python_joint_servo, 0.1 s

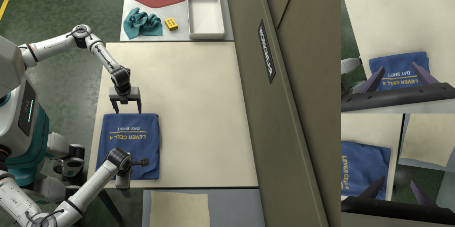R joints 98 48 -98 96 -85 87 54, 489 -247 120, 1 0 -100, -9 -100 0, 92. L joints 88 29 -88 90 88 -91 -35, 497 120 98, 1 0 -100, 100 -10 1, 98. Torso joints 340. Base. Camera 620 -653 1310, 5 52 -85, 99 -10 0
right.servo_j([1.710, 0.830, -1.718, 1.679, -1.488, 1.512, 0.934])
right.gripper.move(0.092)
left.servo_j([1.529, 0.499, -1.537, 1.563, 1.527, -1.583, -0.605])
left.gripper.move(0.098)
torso.move(0.340)
base.move(0.000, 0.000, 0.000)

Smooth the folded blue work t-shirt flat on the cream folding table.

right.servo_j([1.726, 0.904, -1.717, 1.782, -1.483, 1.526, 0.964])
right.gripper.move(0.102)
left.servo_j([1.524, 0.535, -1.532, 1.651, 1.532, -1.592, -0.553])
left.gripper.move(0.105)
torso.move(0.342)
